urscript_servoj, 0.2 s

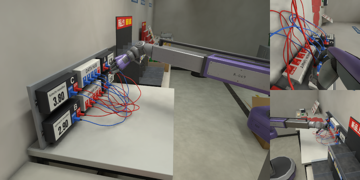R joints 51 94 264 57 -73 -140, 695 -548 1029, 70 -36 -62, 46 89 0, 0, tips 18 36 104, 19 59 104, 7 33 76, -8 30 69, -17 31 61. Torso joints 618. Base. Camera 767 470 1354, -19 -90 -39, -98 20 2
servoj([0.8950, 1.6335, 0.264, 0.9978, -1.2738, -2.4444])
rq_move(255)
set_thumb([0.018, 0.036, 0.104])
set_index([0.019, 0.059, 0.104])
set_middle([0.007, 0.033, 0.076])
set_ring([-0.008, 0.030, 0.069])
set_little([-0.017, 0.031, 0.061])
set_torso([0.618])
set_base([0.000, 0.000, 0.0000])

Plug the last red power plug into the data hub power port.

set_thumb([0.018, 0.039, 0.102])
set_index([0.020, 0.056, 0.102])
set_middle([0.007, 0.034, 0.076])
set_ring([-0.009, 0.030, 0.067])
set_little([-0.017, 0.031, 0.062])
set_base([0.020, -0.009, 0.0000])
